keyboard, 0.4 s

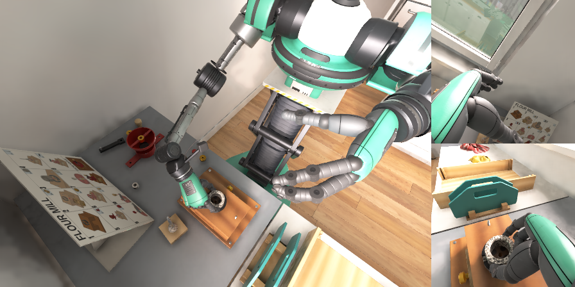R 30 664 240, 56 82 12, 20 0 -98, 32, tips 15 15 124, 15 80 125, 6 45 63, -10 43 56, -22 41 51. L 111 240 165, -90 35 25, 25 -4 97, 96, tips 15 12 123, 21 -106 124, 4 -106 125, -13 -107 122, -28 -104 102. Base. Camera 775, 4 82 57, 100 -5 0

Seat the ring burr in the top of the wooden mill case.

R> z12 thumb -2 -28 3 index -2 25 3 middle 0 -1 4 ring 0 -1 2
